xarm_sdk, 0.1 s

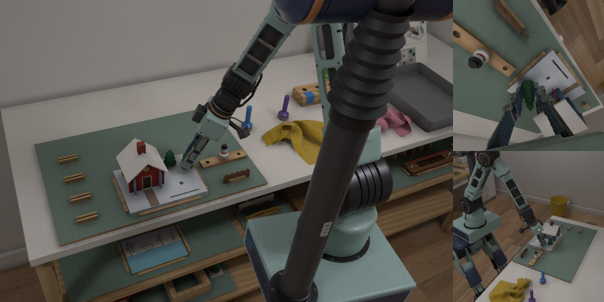R 419 216 66, 13 37 -92, -94 34 0, 27. Base. Camera -451 427 884, 71 -26 -66, -27 -96 8
arm.set_servo_cartesian([419.1, 216.0, 66.3, 179.9, 23.3, -110.0])
arm.set_gripper_position(169)
base.move(0.0, 0.0, 0.0)

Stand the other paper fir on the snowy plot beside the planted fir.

arm.set_servo_cartesian([419.3, 216.0, 65.1, 179.8, 23.3, -110.0])
arm.set_gripper_position(151)
base.move(-0.1, 0.1, 0.0)
